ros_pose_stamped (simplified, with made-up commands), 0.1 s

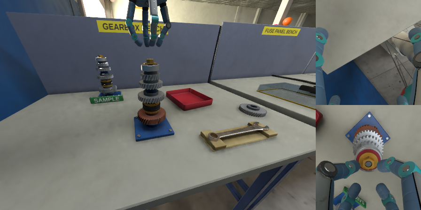R 454 -164 280, 0 1 -100, 16 99 1, 36, tips 0 -24 123, 25 0 123, 0 25 123, -24 0 123. L 389 107 342, 0 0 -100, 0 -100 0, 126, tips 0 73 123, 73 0 123, 0 -73 123, -73 0 123. Base. Camera 158 -41 259, 79 -40 -46, -45 -89 0
right_pose: {position: {x: 0.4541, y: -0.1642, z: 0.2799}, orientation: {x: -0.079, y: -0.997, z: -0.004, w: 0.001}}
right_gripper: {position: 0.0357}
right_thumb: {thumb_x: 0.0000, thumb_y: -0.0244, thumb_z: 0.1235}
right_index: {index_x: 0.0247, index_y: 0.0000, index_z: 0.1233}
right_middle: {middle_x: 0.0000, middle_y: 0.0247, middle_z: 0.1232}
right_ring: {ring_x: -0.0244, ring_y: 0.0000, ring_z: 0.1233}
left_pose: {position: {x: 0.3886, y: 0.1071, z: 0.3415}, orientation: {x: 1.000, y: 0.000, z: -0.001, w: 0.000}}
left_gripper: {position: 0.1261}
left_thumb: {thumb_x: 0.0000, thumb_y: 0.0727, thumb_z: 0.1231}
left_index: {index_x: 0.0728, index_y: 0.0000, index_z: 0.1231}
left_middle: {middle_x: 0.0000, middle_y: -0.0728, middle_z: 0.1231}
left_ring: {ring_x: -0.0728, ring_y: 0.0000, ring_z: 0.1231}
base: {forward: 0.0000, left: 0.0000, turn_left: 0.000}

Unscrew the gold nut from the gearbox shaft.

right_pose: {position: {x: 0.4556, y: -0.1634, z: 0.2624}, orientation: {x: -0.118, y: -0.993, z: 0.000, w: 0.003}}
right_index: {index_x: 0.0246, index_y: 0.0000, index_z: 0.1233}
right_middle: {middle_x: 0.0000, middle_y: 0.0253, middle_z: 0.1235}
right_ring: {ring_x: -0.0250, ring_y: 0.0000, ring_z: 0.1238}
left_pose: {position: {x: 0.3890, y: 0.1069, z: 0.3413}, orientation: {x: 1.000, y: 0.000, z: -0.001, w: 0.000}}
base: {forward: 0.0001, left: 0.0000, turn_left: 0.000}
